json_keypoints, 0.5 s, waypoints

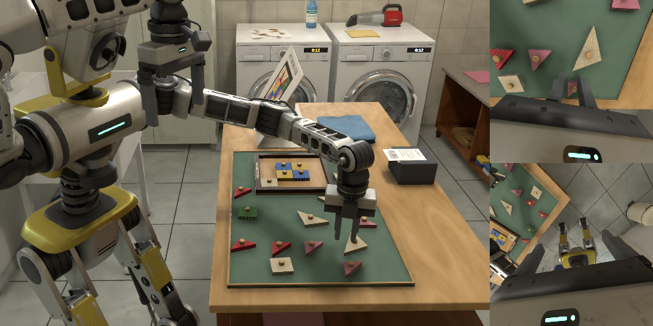R 340 -33 438, 0 0 -100, 0 -100 0, 110. L 570 261 72, -1 0 -100, 92 39 -1, 25. Base. Camera 876 -600 743, -50 72 -48, 83 56 -1
{"right": {"points": [339.7, -33.0, 558.2, 340.0, 32.2, 438.3, 339.9, -97.8, 438.1]}, "left": {"points": [571.0, 260.8, 191.9, 590.6, 270.0, 71.7, 548.7, 252.5, 72.1]}, "base": [0.0, 0.0, 0.000]}

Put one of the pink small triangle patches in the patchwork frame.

{"right": {"points": [339.9, -33.0, 557.5, 340.1, 32.2, 437.6, 339.9, -97.8, 437.3]}, "left": {"points": [604.7, 223.9, 173.9, 625.1, 233.9, 53.9, 583.8, 215.1, 53.9]}, "base": [-0.7, 0.0, 0.000]}
